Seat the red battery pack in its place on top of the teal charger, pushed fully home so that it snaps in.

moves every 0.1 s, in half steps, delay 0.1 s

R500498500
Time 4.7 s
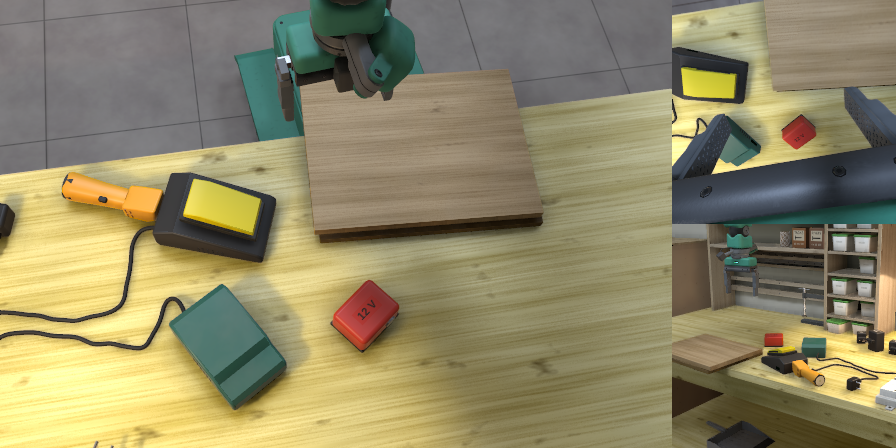C565 R508683373500600499596500527110e505566405

R503498495498504501500
R510502486495510503500
R517510471492516506500
R525520457490524508500
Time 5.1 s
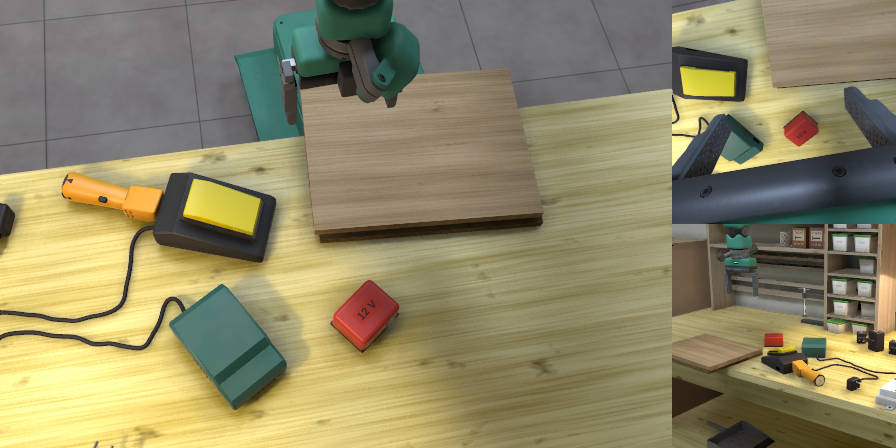C565 R510685369497600496598503520110e510567403

R530526452488528509500
R529532454486530509500
R529536455484530508500
R525538455482530508500
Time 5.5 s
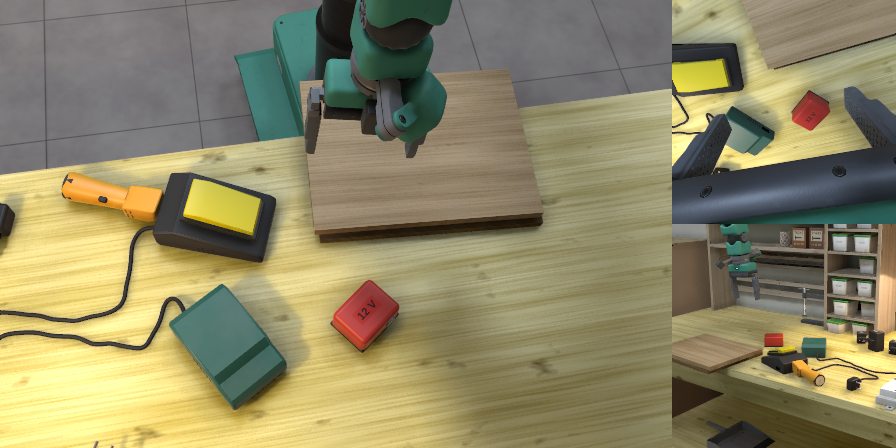C565 R516691360490599489600510500110e522572397

R524542458482532508500
R523546462482530508500
R521546462480530506500
R519546463480530506500
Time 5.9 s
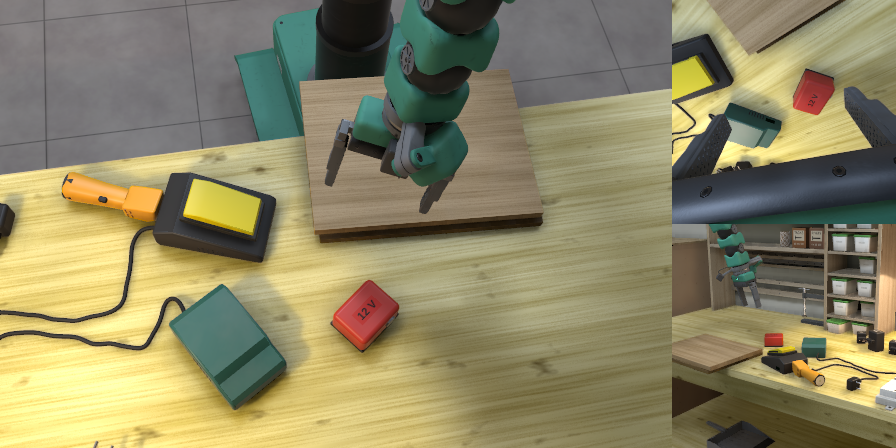C565 R522701350481596480596514475110e538583392

R518550467480528506500
R518552469479528503500
R513552470477528503500e532576514
R513554472477526503500e515580514
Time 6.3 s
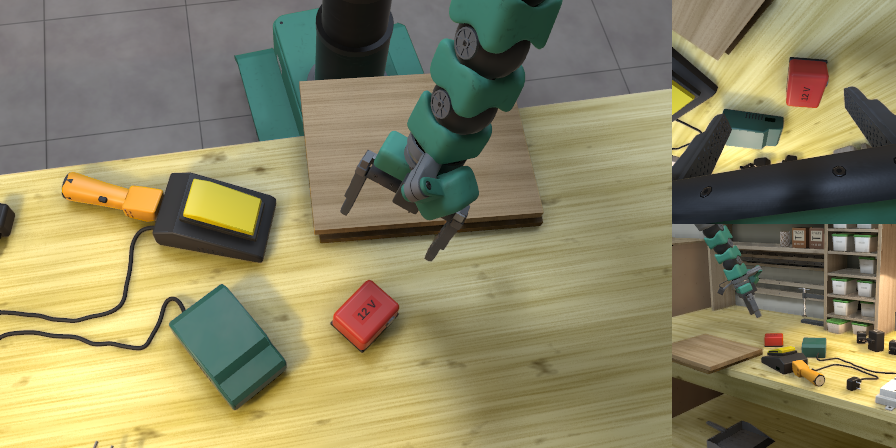C565 R527714341471591470586511450110e552603393

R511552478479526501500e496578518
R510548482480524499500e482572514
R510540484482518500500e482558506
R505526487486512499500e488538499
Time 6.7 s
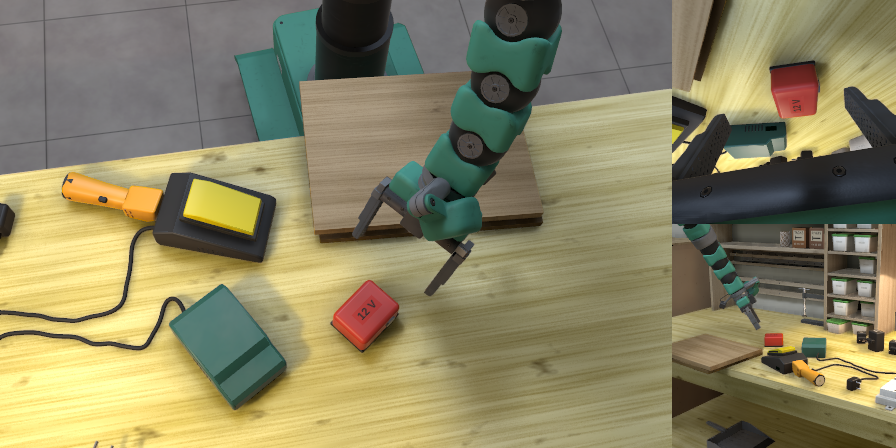C565 R529724337465587464576504436110e551615395

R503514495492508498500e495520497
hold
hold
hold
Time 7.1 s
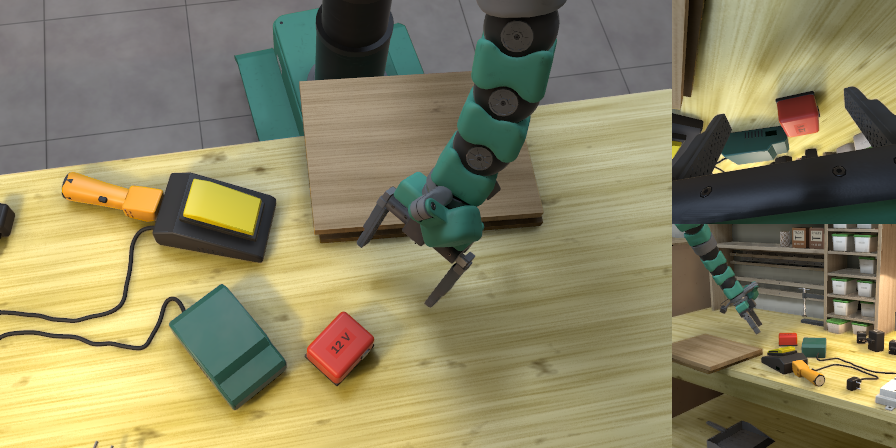C565 R530727336464585462573500432110e549620395

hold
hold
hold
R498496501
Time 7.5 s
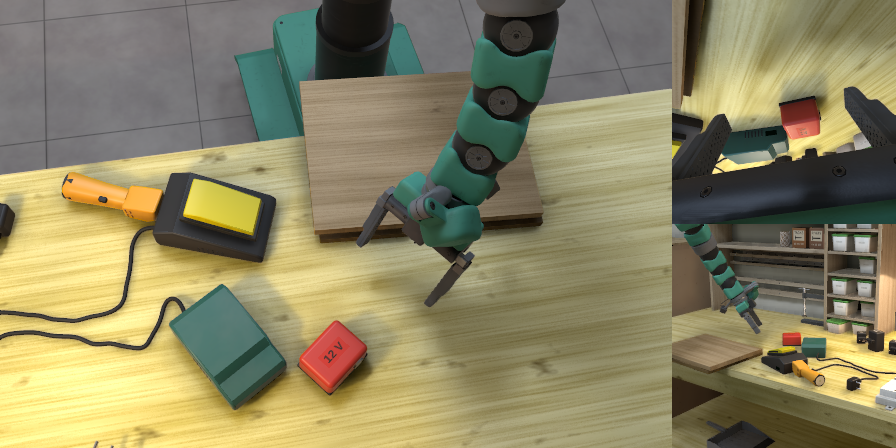C565 R530727336464585462573500432110e549620395

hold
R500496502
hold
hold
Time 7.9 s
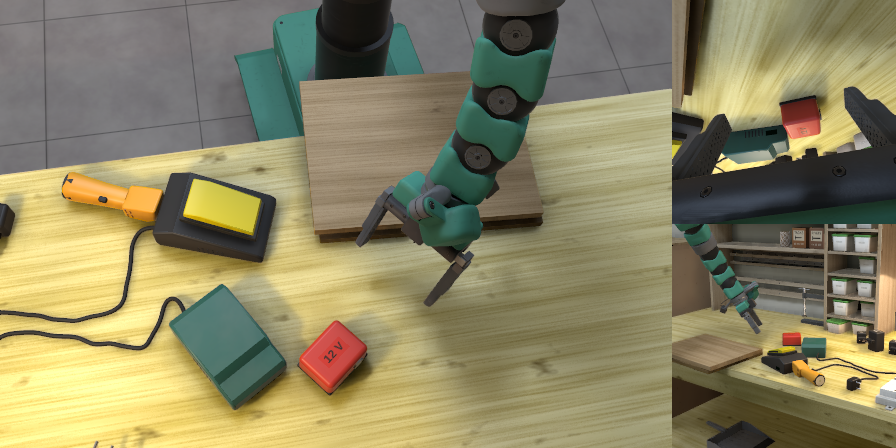C565 R530727336464585462573500432110e549620395

R490498489500500500476e493500488
R481498477e484500474
R468500460e471502458
R459504447500500498500e452510452
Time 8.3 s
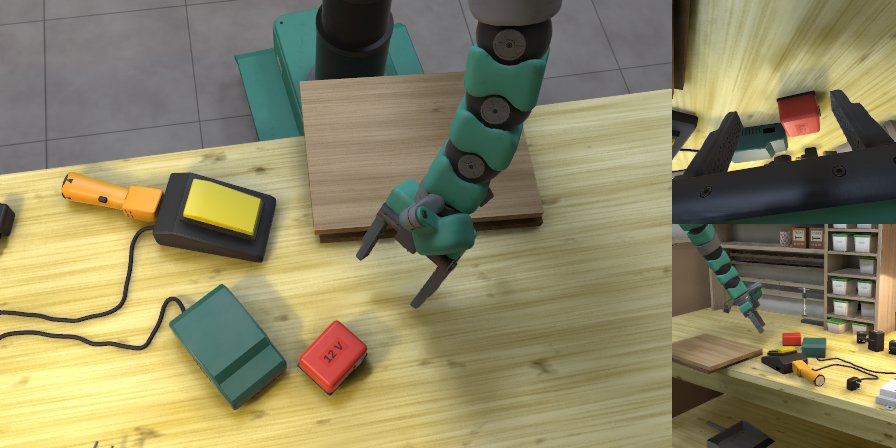C565 R526727330464585462573500432086e546620389

R452508441503500497500
R451506439
R451510437
R452520441500498498500
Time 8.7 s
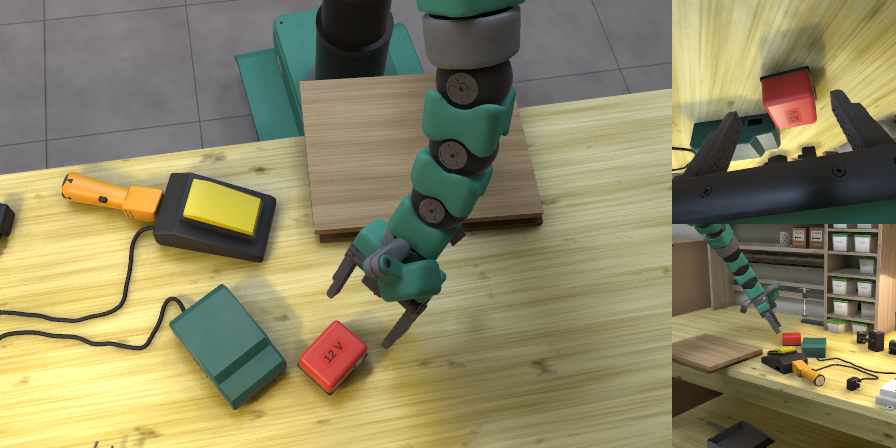C565 R515730317465586464573501432086e532626379

R463528450
R475542467
R490534483
R497524495
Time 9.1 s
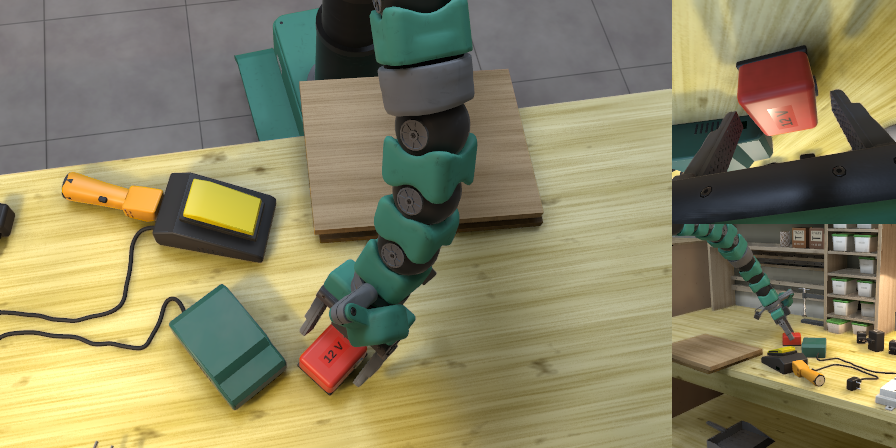C565 R509738309466587464573501432086e524637375

R501508496
hold
hold
R500496502498500500460
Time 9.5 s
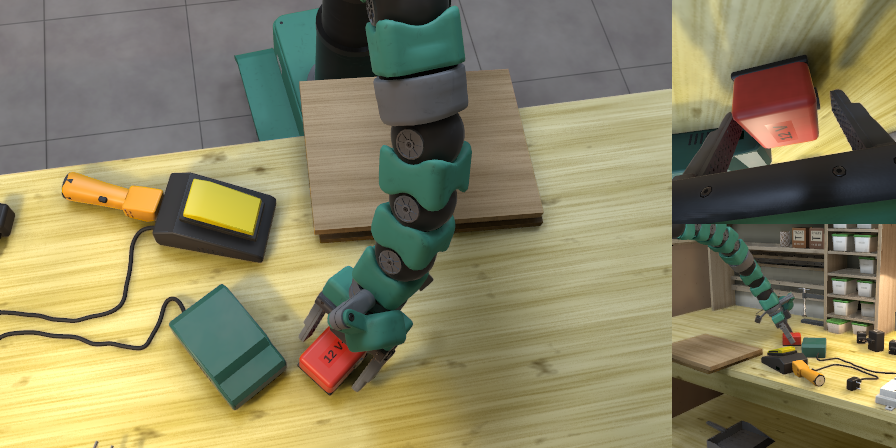C565 R509739309466587463573500432086e524639375

R500498502498500500460
R502498500500500500460
R502496500500500500460
R500496500500500500490
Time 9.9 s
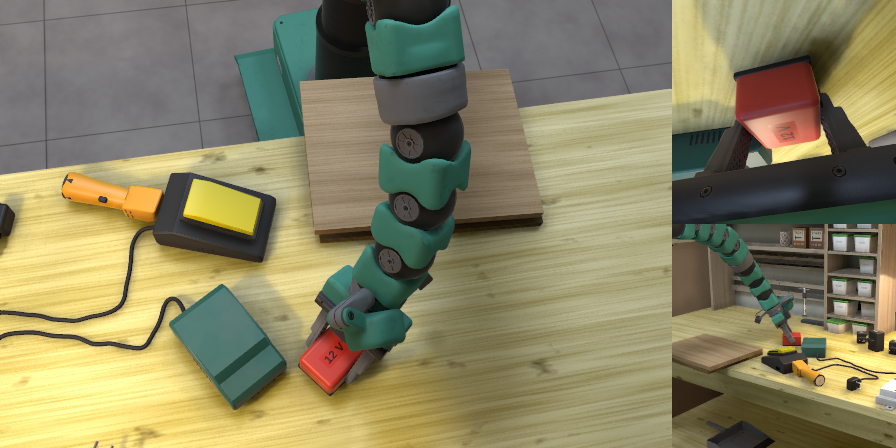C565 R509740309466586463573500432060e524639375

R500496502500500500490
R500496502500500500490
hold
R500496500
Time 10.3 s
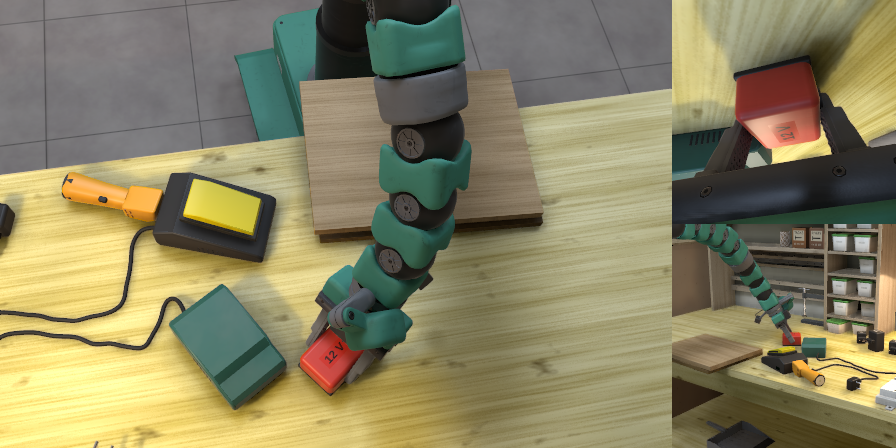C565 R509740309466586463573500432060e524639375

hold
hold
hold
R500476502500498500500
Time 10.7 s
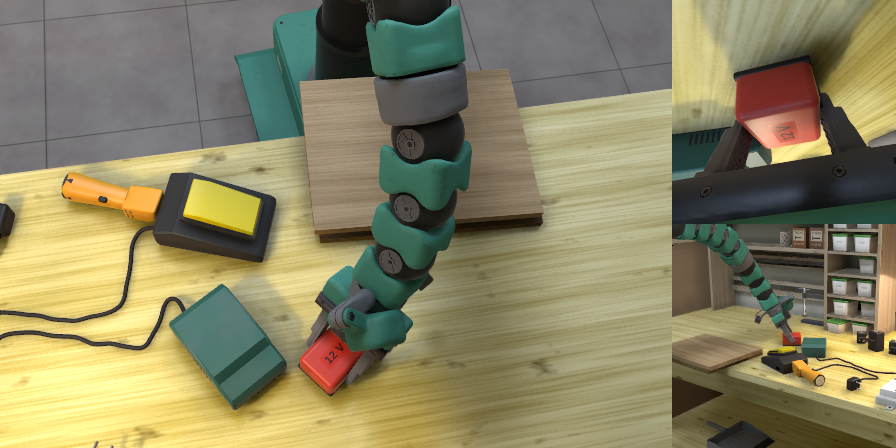C565 R509740309466586463573500432060e524639375

R500456502500494500500
R498442500500482500500
R496444501500470500500
R491446504500464500500
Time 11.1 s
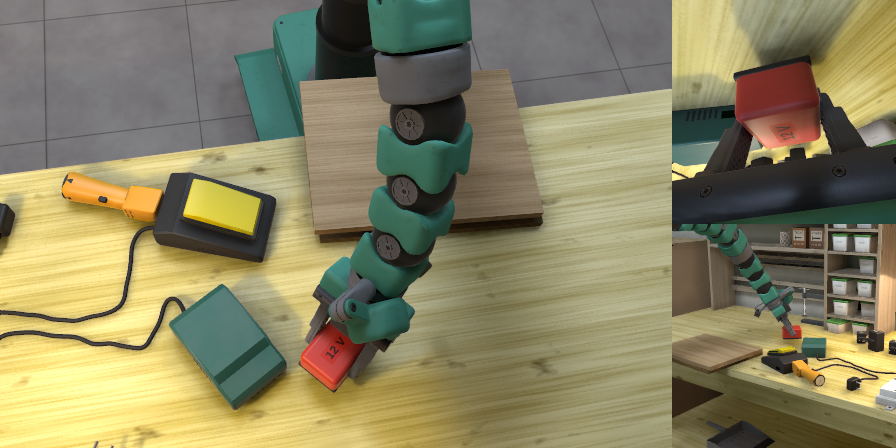C565 R509729309471586458582500443060e524627376

R485452505502464500500
R478460507502462499500
R474470512502464499500
R480476508500476500500
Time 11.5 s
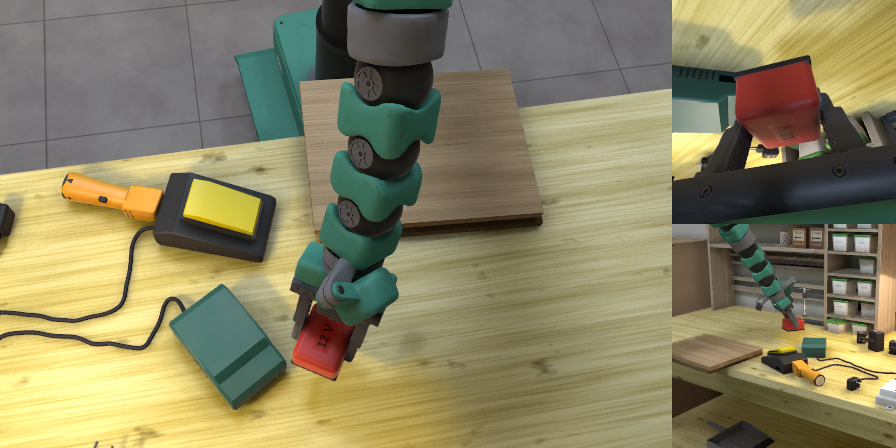C565 R504721310484587453595500468060e518615377

R488488505500486500500
R491494504500490500500
R489494504500492500500
R491494504500492500500
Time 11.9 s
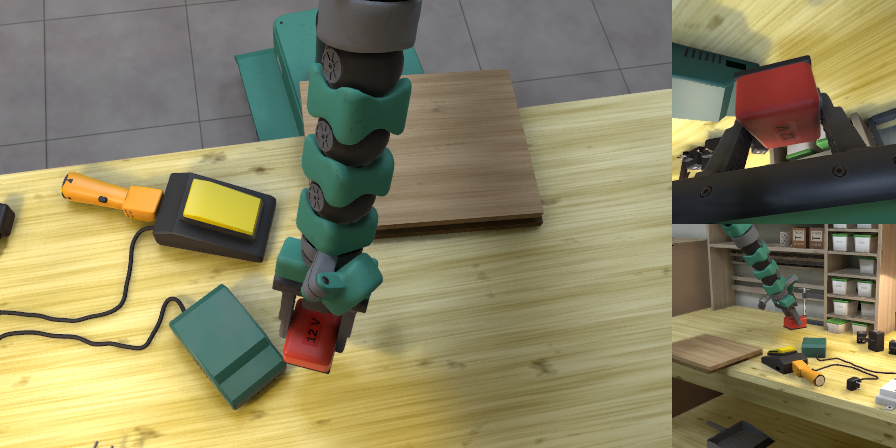C565 R502720311488586451597500477060e514613377

R491492502500490500500
R491490502500490500500
R490492506500492500500
R488494505500490502500
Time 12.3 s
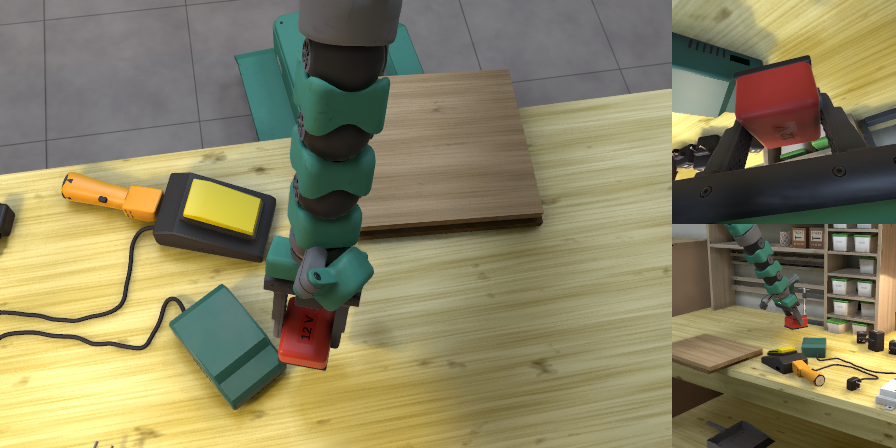C565 R500719311492586450599500484060e510612378

R488496505500488500500
R488496505500488500500
R486496505500486500500
R485496505500486500500
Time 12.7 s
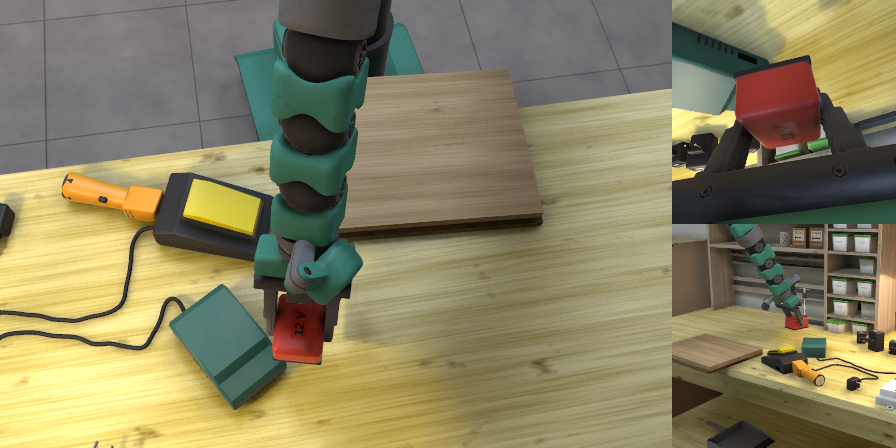C565 R497719312497587450600500493060e505613381

R487494503500488500500
R482496508500480500500
R471498512498470500500
R462498514498466501500
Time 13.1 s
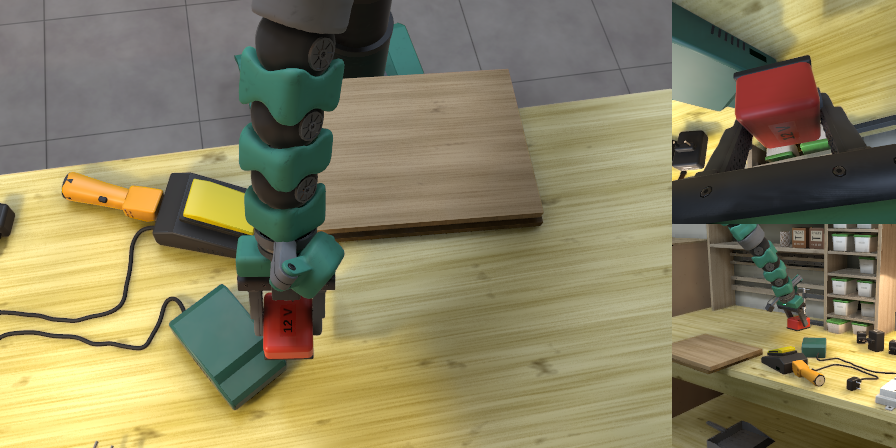C565 R492719314505587450600499508060e500616385

R459496515498464501500
R461498516500462500500
R457498515500462500500
R459502517500464500500
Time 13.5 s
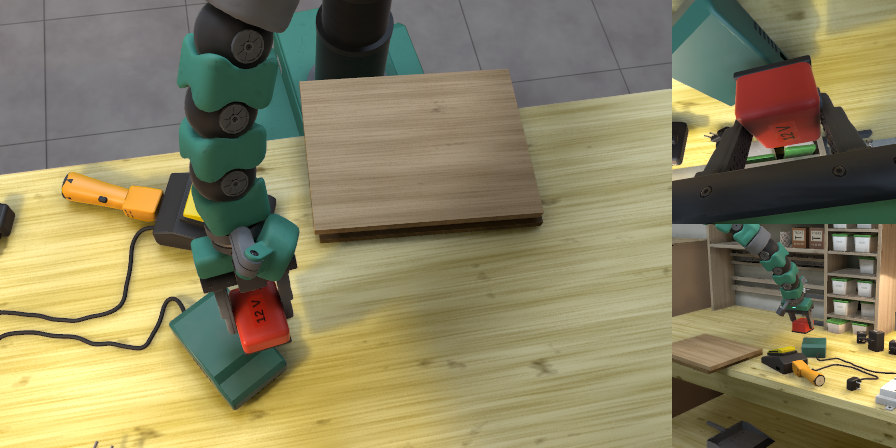C565 R483720317518586453593500536060e492621387

R459502517500464500500
R459502515498464500500
R461506517500468500500
R464500514500476500500
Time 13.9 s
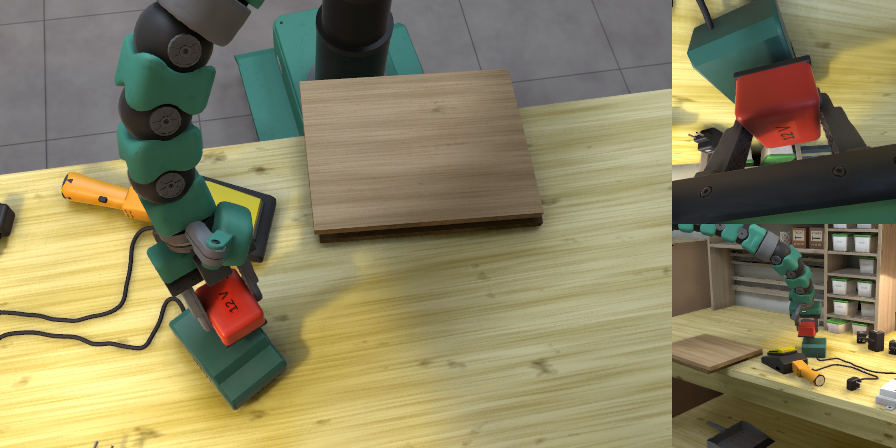C565 R474721320530587460580500560060e484629387

R468504513500484500500
R477500509498492500500
hold
hold
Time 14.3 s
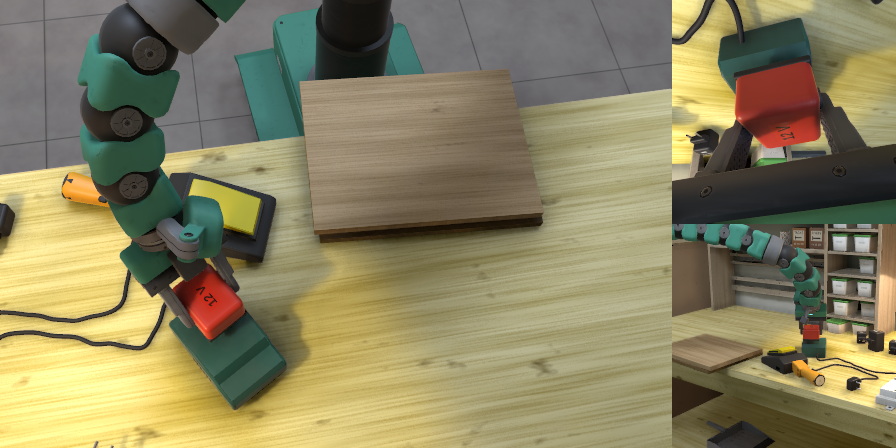C565 R470722322533586462575500566060e480633387

R500496502
hold
R501496496
R505498487
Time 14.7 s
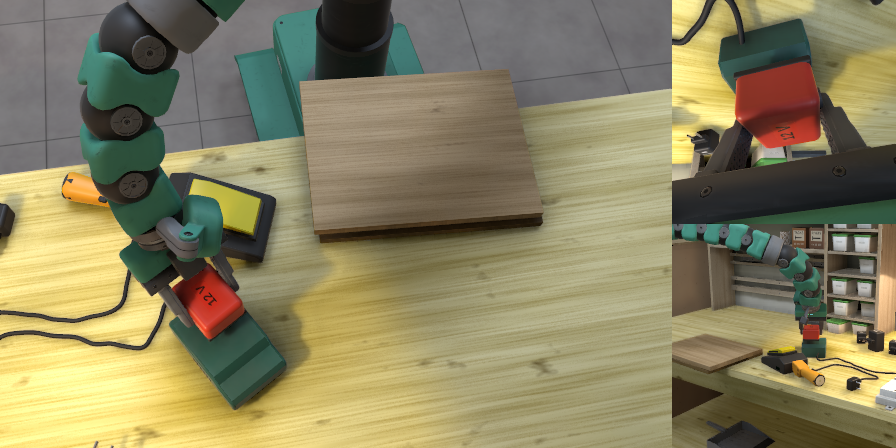C565 R470722322533586462575500566060e480633387

R507502477
R511504470500502500500e502514482
R511504472
R506504483
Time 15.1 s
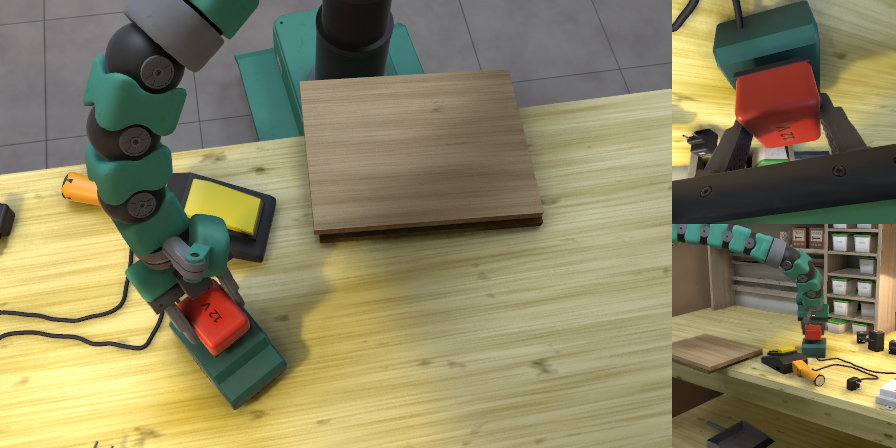C565 R472724316533587462576500565060e481636383

R503504495
R502506500e487492495
R500506502
R496504501
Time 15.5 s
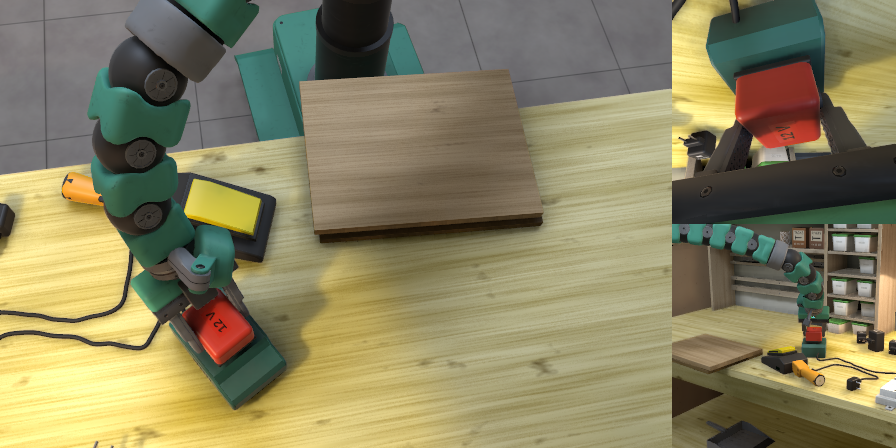C565 R473726315533586462576500565060e480636382

R500508502
R500514502
R500522502e489512495
R500530502
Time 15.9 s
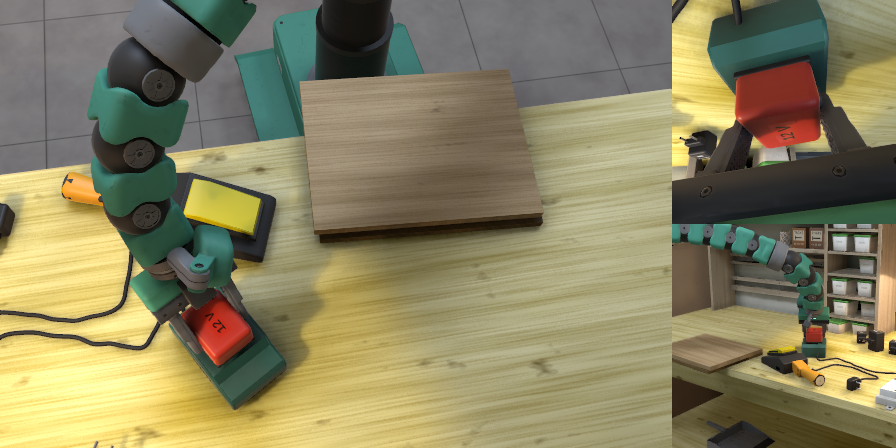C565 R473727315532586461576501565060e479636382

R500534502
R500540502
R498542501
Re495528497
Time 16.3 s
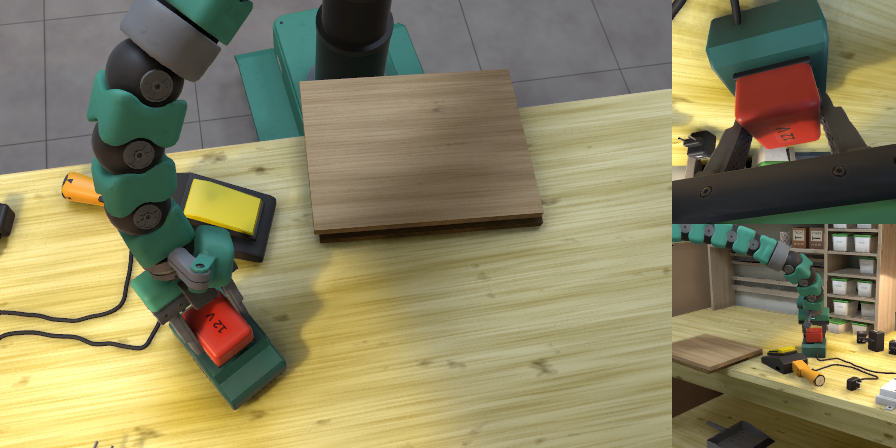C565 R473727315533586461576501566060e478637382

R498532501
R500518502
R500508502
R500496502
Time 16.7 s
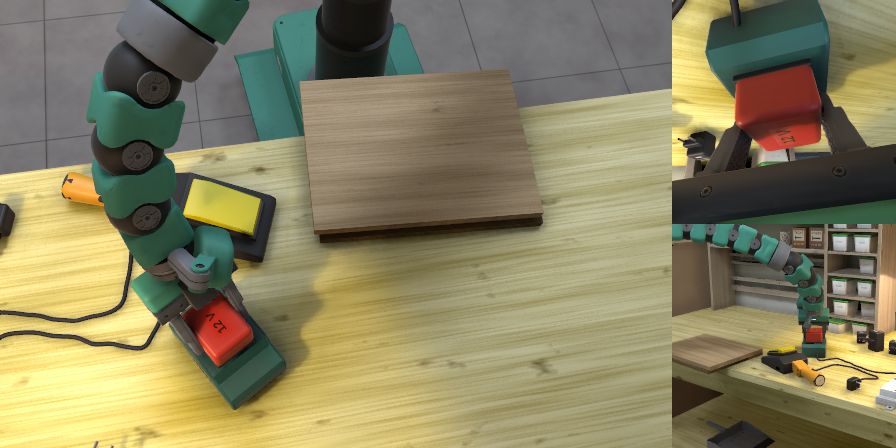C565 R473728315533586461576501566060e477636382

R500488502
R498482501
R498482501
hold
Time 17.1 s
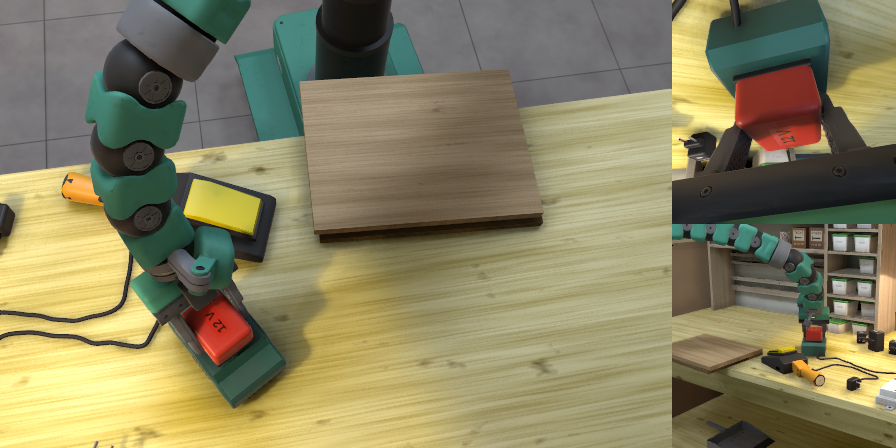C565 R473726315532587462576500565060e478634382

hold
R500494502
R500500502
R500508500500500500534
R500506502
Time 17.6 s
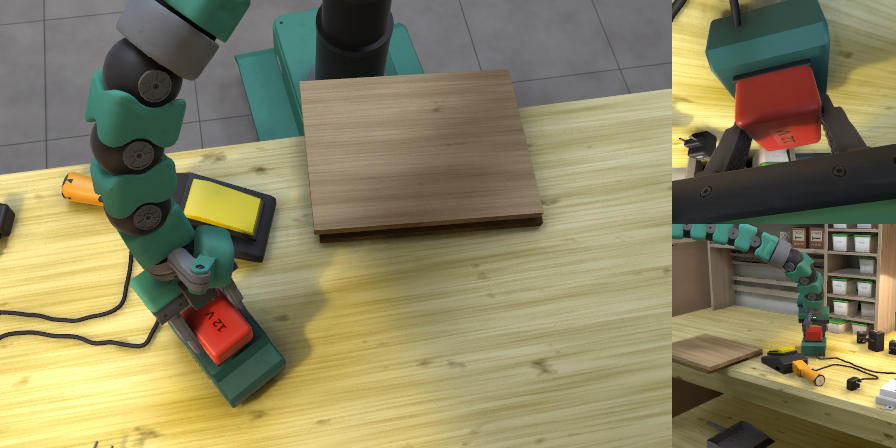C565 R473727315533587462576500565060e478635382

R499500504
hold
R497496503
R493488511
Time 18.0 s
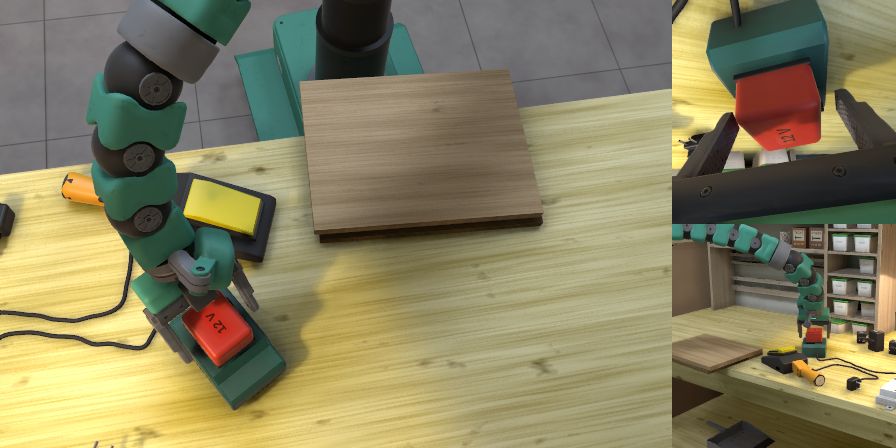C565 R473727315533587462576500565094e478635382

R485474521
R471458536
R458446548
R457448553
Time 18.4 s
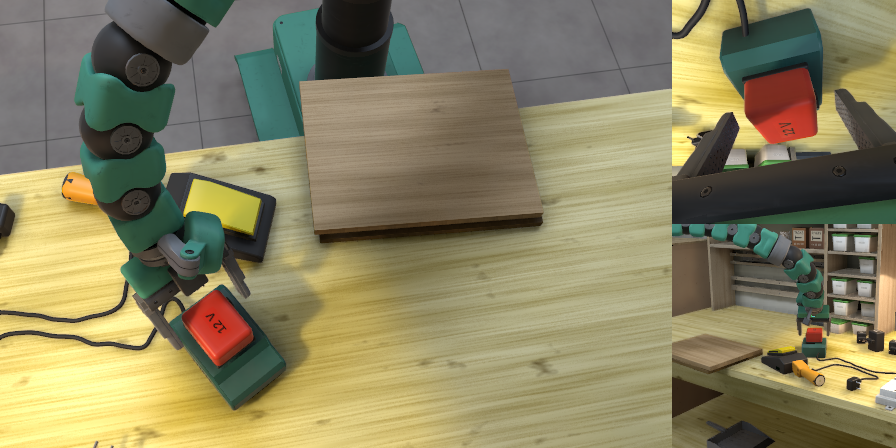C565 R467721321532587462576500565094e473625387

R459456550
R468470538
R482484524
R491490512
